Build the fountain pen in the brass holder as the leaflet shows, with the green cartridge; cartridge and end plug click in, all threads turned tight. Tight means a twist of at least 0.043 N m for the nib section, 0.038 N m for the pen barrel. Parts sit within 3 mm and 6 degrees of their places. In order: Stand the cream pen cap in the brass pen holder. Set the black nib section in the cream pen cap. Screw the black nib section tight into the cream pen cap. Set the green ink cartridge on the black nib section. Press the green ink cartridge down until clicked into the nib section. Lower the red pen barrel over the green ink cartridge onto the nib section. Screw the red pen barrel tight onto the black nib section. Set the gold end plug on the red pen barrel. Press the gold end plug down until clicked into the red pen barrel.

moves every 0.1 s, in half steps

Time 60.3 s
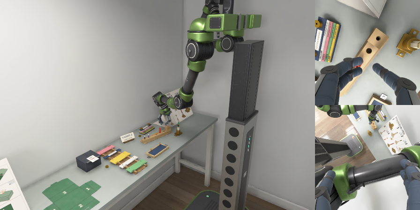C519 R600515681488599501463495593126t500425646i512574647m488574647e579534731 L508689677489599512595514473019t500519646i512482647m488483647e538614601

L461514493485378497500
L465512492487390500500
L471510493490408503500
L481506495494438502500
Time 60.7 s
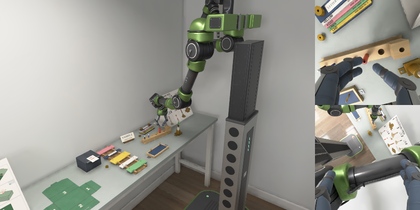C519 R600515681488599501463495593126t500425646i512574647m488574647e579534731 L501692676488599496593513534019t500519646i512482647m488483647e537614601

hold
hold
hold
hold
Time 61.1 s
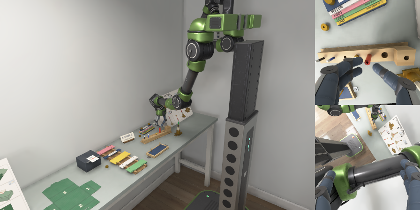C519 R600515681488599500463495593126t500425646i512574647m488574647e579534731 L500692676488599493587514546019t500519646i512482647m488483647e537614600

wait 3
L500498497
hold
hold
L502516496
L501534494
L502550496
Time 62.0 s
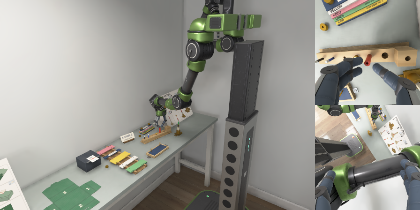C519 R600515681488599500463495593126t500425646i512574647m488574647e579534731 L500694676488599493588514546019t500519646i512482647m488483647e536614601

L502554496
L502546496501498502500
L500534497
L500524497
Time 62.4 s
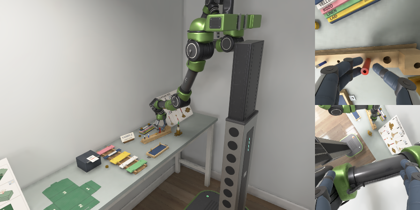C519 R600515681488599500463495593126t500425646i512574647m488574647e579534731 L500702676488599493587514547019t500519646i512482647m488483647e535613603

L500516497500500500500
hold
hold
L502500499
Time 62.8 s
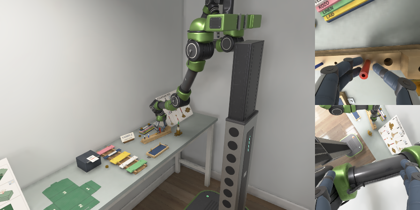C519 R600515681488599501463495593126t500425646i512574647m488574647e579534731 L500704676488599493587514547019t500519646i512482647m488483647e534612604

hold
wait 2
Lt500494500i500505500m500505500
L500498497
Lt500494500i500505500m500505500
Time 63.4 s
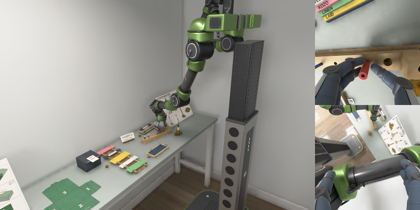C519 R600515681488599500463495593126t500425646i512574647m488574647e579534731 L500704676488599493587514547011t500514646i512486647m488486647e534612604

Lt500494500i500505500m500505500
Lt500494500i500505500m500505500
Lt500499500i500505500m500505500
Lt500497499i500502500m500501500
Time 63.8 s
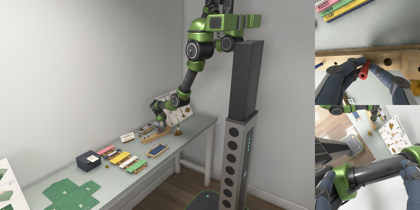C519 R600515681488599500463495593126t500425646i512574647m488574647e579534731 L500704676488599493587514547005t500512647i512489647m488490647e534612604

Lt500494497i500503498m500503498
Lt500491496i500505497m500504497
hold
L500492497m500505498
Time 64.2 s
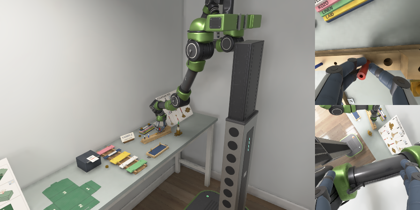C519 R600515681488599500463495593126t500425646i512574647m488574647e579534731 L500705676488599493587514547003t500510645i512490646m488490646e534612604

L500482497
L500466497
L503448497500498500500
L521434501500486500500
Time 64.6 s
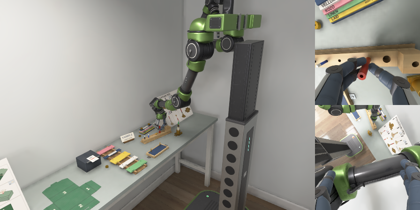C519 R600515681488599500463495593126t500425646i512574647m488574647e579534731 L500699676488599493587514547002t500509645i512490646m488490646e536613602

L552426504502468499500
L584424508502448499500
L607424510502434499500
L617426513502426499500
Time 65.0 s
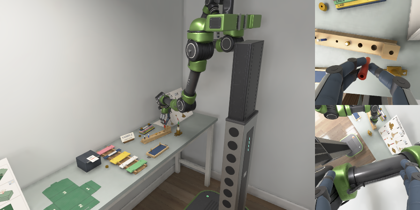C519 R600515681488599500463495593126t500425646i512574647m488574647e579534731 L511688677490599491574514566002t500509645i512490646m488490646e543618594

L620426513502422499500
L618430514500424500500
L611434512500428500500
L594444511500440500500
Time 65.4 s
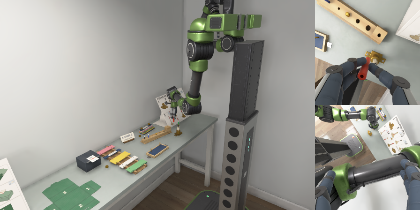C519 R600515681488599500463495593126t500425646i512574647m488574647e579534731 L530677680494599487540514590002t500509645i512490646m488490646e551620588

L570458507499454498500
L545474504500470497500
L523486499
hold
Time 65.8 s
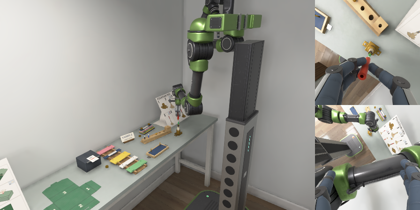C519 R600515681488599500463495593126t500425646i512574647m488574647e579534731 L539672681497599486520514597002t500509645i512490646m488490646e553621587

L503498497500498500500
hold
hold
L500508497
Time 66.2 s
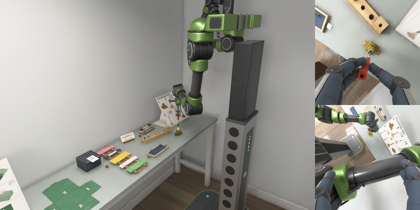C519 R600515681488599500463495593126t500425646i512574647m488574647e579534731 L539672681497599486520514597002t500509645i512490646m488490646e553621587

L502516499499500498500
L500520497
L499520498
L499520498
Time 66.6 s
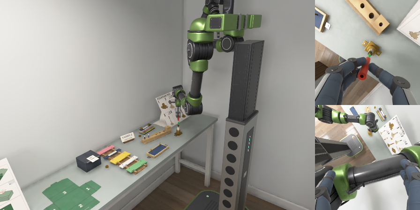C519 R600515681488599500463495593126t500425646i512574647m488574647e579534731 L539675681498599485520515597002t500509645i512490646m488490646e553620587

L500524497
L500532497
L500538497
L500538497
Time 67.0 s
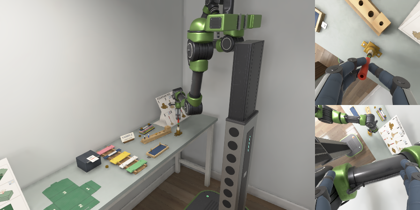C519 R600515681488599500463495593126t500425646i512574647m488574647e579534731 L539680681498599485520515597002t500509645i512490646m488490646e553620587

L500532497
L500522497
L500516497
hold
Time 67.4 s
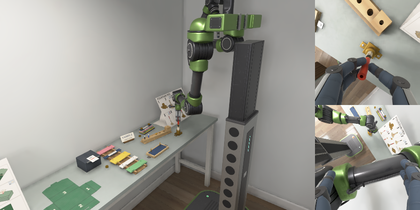C519 R600515681488599500463495593126t500425646i512574647m488574647e579534731 L539684681498599485520515597002t500509645i512489646m488490646e553620587

Lt500495498i500506498m500506498
hold
hold
L505500496500546500500t500493497i500507497m500507497
L506500495498590501500t500492497
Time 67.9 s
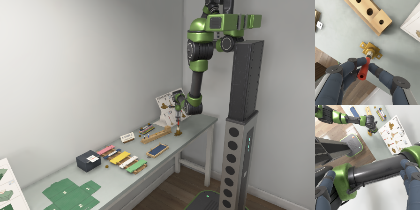C519 R600515681488599500463495593126t500425646i512574647m488574647e579534731 L539684681498599486521515597002t500509645i512490646m488490646e553620587

L506500495500626500500t500491497i500507498m500506498
L506500495502640499500
L505500493502644499500
L504500492502646499500
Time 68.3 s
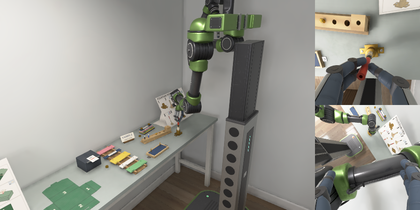C519 R600515681488599500463495593126t500425646i512574647m488574647e579534731 L540685680488599489576516563002t500509645i512490647m488490646e552619591

L502500490500646497500
L502500490500646497500
L500500490499644498500
L500500490499636498500
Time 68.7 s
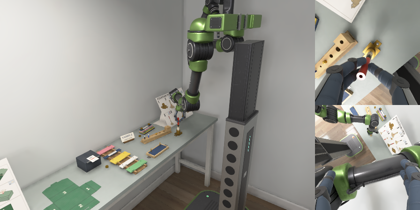C519 R600515681488599500463495593126t500425646i512574647m488574647e579534731 L540685680485599502598515488001t500508645i512489647m488490646e550618597

L499500493499600498500
hold
hold
hold
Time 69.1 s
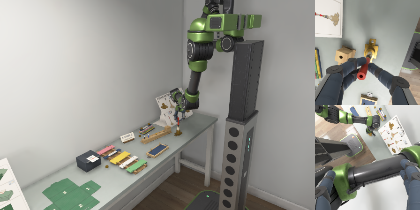C519 R600515681488599500463495593126t500425646i512574647m488574647e579534731 L540685679488599509579515440001t500508645i512489647m488490646e550617600

L500500497498502501500
hold
hold
Lt500496498i500504498m500504498
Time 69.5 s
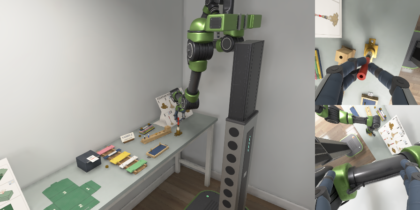C519 R600515681488599501463495593126t500425646i512574647m488574647e579534731 L540685679488599508578515439001t500508645i512489647m488490646e550616601

L500502497501492502500t500501500i500501500m500501500
L500514500504458505500t500502500i500498500m500498500
L501526502506420511500t500502500i500497500m500497500
L501538502506388513500t500503500i500496500m500496500
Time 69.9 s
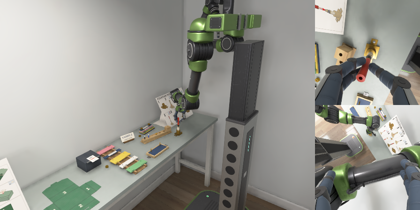C519 R600515681488599500463495593126t500425646i512574647m488574647e579534731 L540686679484598507587517454006t500511646i512488647m488488647e551617599

L503538503507374515500t500506500i500495500m500495500
L503526503505368512500t500506500
L503514503502368506500t500503500i500499500m500499500
L501504504501366502500
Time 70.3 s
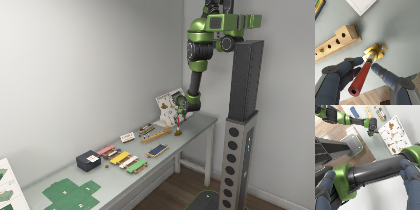C519 R600515681488599500463495593126t500425646i512574647m488574647e579534731 L540691680476597494594525523016t500517646i512484647m488484647e552618595

L498500504503366500500
L497500503503368500500
L496498501503368500500
L496498501503368500500
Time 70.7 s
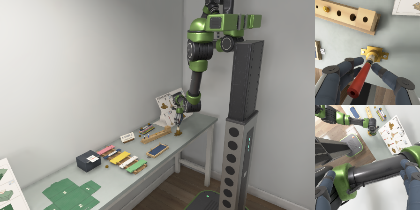C519 R600515681488599500463495593126t500425646i512574647m488574647e579534731 L539692681486597479554525580015t500517646i512484647m488485647e552619594

L496498501503374500500
L498498501503408500500
L500498500502448499500
hold
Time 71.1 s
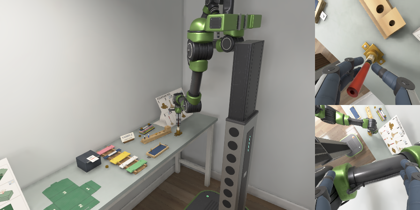C519 R600515681488599500463495593126t500425646i512574647m488574647e579534731 L539692681499597476502524597015t500517646i512484647m488485647e553619593

hold
hold
hold
Lt500495500i500506500m500505500
L500500497500502500500
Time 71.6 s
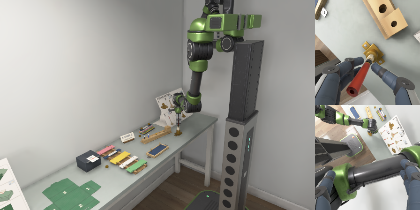C519 R600515681488599500463495593126t500425646i512574647m488574647e579534731 L539692681500597476500524597013t500516646i512485647m488485647e553619593

L500500497500504500500t500495500i500506500m500505500
L500500497500514500500t500495500i500506500m500505500
L503498497500550500500t500500499i500501500m500502500
L506498495500590500500t500497498i500503498m500502498
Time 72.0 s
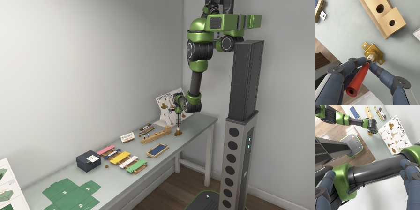C519 R600515681488599500463495593126t500425646i512574647m488574647e579534731 L539692681498597475508525597005t500512646i512490648m488489647e553619593

L508500494500620500500t500493497i500505497m500504498
L508500494502634499500t500490496i500507496m500506497
L506498495502638499500i500506498
L505498493502640499500t500492497i500506498
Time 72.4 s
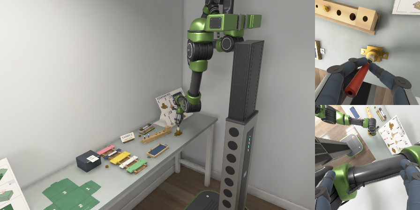C519 R600515681488599500463495593126t500425646i512574647m488574647e579534731 L540692680482597482568525569003t500511645i512491646m488491646e552619594

L504498492502642499500
L504498492502642499500
L501498492499642498500
L501498492499640498500
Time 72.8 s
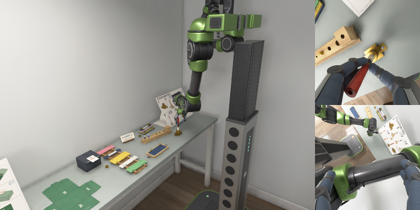C519 R600515681488599501463495593126t500425646i512574647m488574647e579534731 L540692680475597500597525500002t500510645i512491647m488491646e552618595

L498498491499640498500
L498498491499640498500
L496498493499640498500
L495498494499640498500
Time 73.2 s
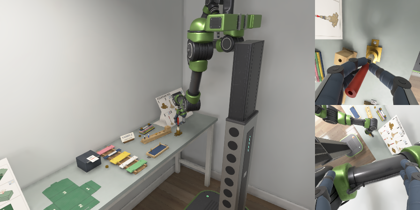C519 R600515681488599500463495593126t500425646i512574647m488574647e579534731 L540692679482597518569525432002t500510645i512491647m488491646e552618597

L495498494500640500500
L495498494500640500500
L495498497498642501500
L495498497498642501500
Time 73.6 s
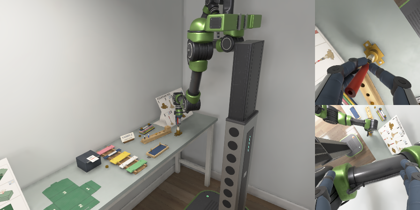C519 R600515681488599500463495593126t500425646i512574647m488574647e579534731 L539692679500597525501525403002t500510645i512491647m488491646e552618598

L494498499498642501500
L496500501498640501500
L496500501498640501500
L496498501498642501500
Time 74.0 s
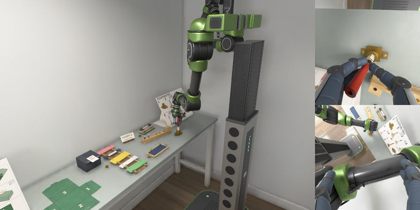C519 R600515681488599500463495593126t500425646i512574647m488574647e579534731 L538692679518597518432525431002t500510645i512491647m488491646e553618597

L497498503500642500500
L500498503500642500500
L500498503500640500500
L501498504501640502500
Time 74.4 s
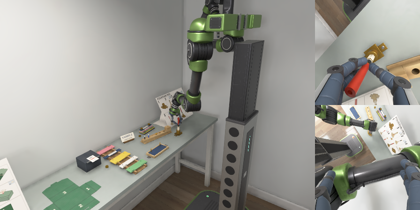C519 R600515681488599500463495593126t500425646i512574647m488574647e579534731 L538692680525597502404525491002t500510645i512491647m488491646e553618596

L503500503501640502500
L503500503501640502500
L504500502501640502500
L506498501503634500500
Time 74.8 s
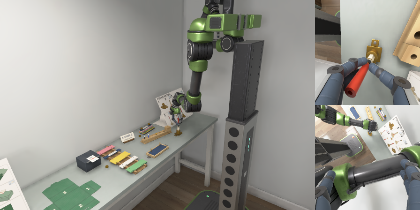C519 R600515681488599500463495593126t500425646i512574647m488574647e579534731 L539692681517597482432525568002t500510645i512491647m488491646e553619594

L503498500503598500500
hold
hold
hold
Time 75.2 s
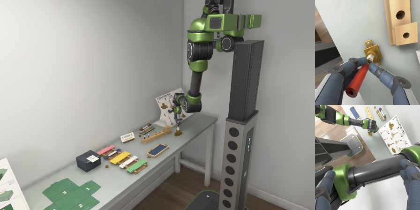C519 R600515681488599500463495593126t500425646i512574647m488574647e579534731 L539692681508597477466524591002t500510645i512491647m488491646e553619593

hold
hold
Lt500496499i500503499m500503499
L500498497500492500500t500501500i500501500m500501500
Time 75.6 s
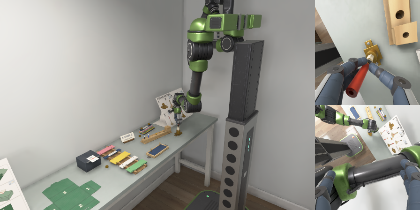C519 R600515681488599500463495593126t500425646i512574647m488574647e579534731 L539692681508597477466524591002t500510645i512491647m488491646e553619593

L499498496500456500500t500501500i500498500m500498500
L498498494500414500500t500502500i500497500m500497500
L496498493500382500500t500503500i500496500m500496500
L494498492500366500500i500496500
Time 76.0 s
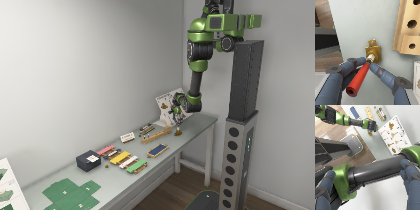C519 R600515681488599500463495593126t500425646i512574647m488574647e579534731 L539692680516597481436525573008t500513645i512488647m488488646e553619593

L494498492500360500500t500502500
L496498493501358502500i500497500
L499498493500358503500t500501500m500499500
L501498492500358503500t500501500i500499500
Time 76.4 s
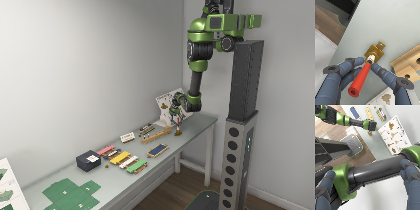C519 R600515681488599500463495593126t500425646i512574647m488574647e579534731 L538692680525597496405525516013t500515645i512485647m488486646e553618595

L501498492500358503500t500501500m500499500
L501498492498360501500
L501498492500360500500
L502498493500360500500
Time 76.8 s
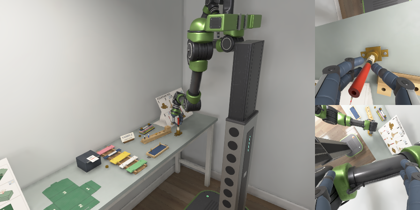C519 R600515681488599500463495593126t500425646i512574647m488574647e579534731 L539692679519597516427525436014t500516646i512484647m488485646e553618597

L505498493500358500500
L505498493498358501500
L506500495497358500500
L506500495497358500500
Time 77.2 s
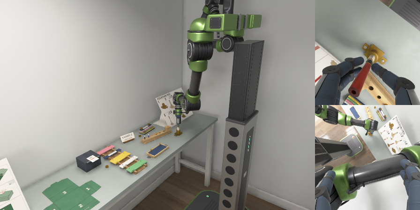C519 R600515681488599500463495593126t500425646i512574647m488574647e579534731 L539692679504597525485525404014t500516646i512484647m488485646e552617598

L506500498499358498500
L506498498500358500500
L504498499500358500500
L504498499500358500500
